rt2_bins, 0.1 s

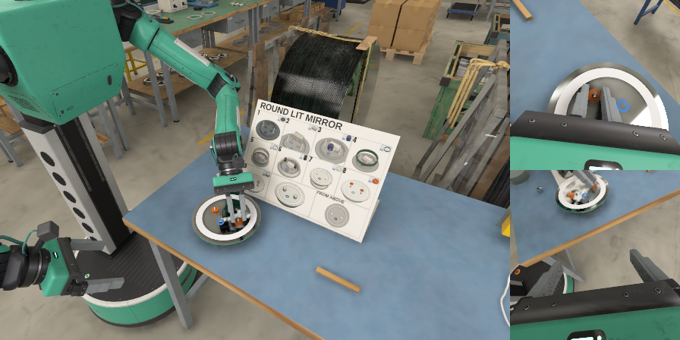R 491 -347 132, 33 68 -65, 90 -43 1, 110. L 647 -55 53, 42 -56 -71, -80 -60 0, 20. Base. Camera 949 -536 686, -35 69 -63, 90 44 -2

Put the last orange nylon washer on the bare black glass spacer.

0 128 128 128 128 128 128 0 128 128 128 128 128 128 173 128 128 128
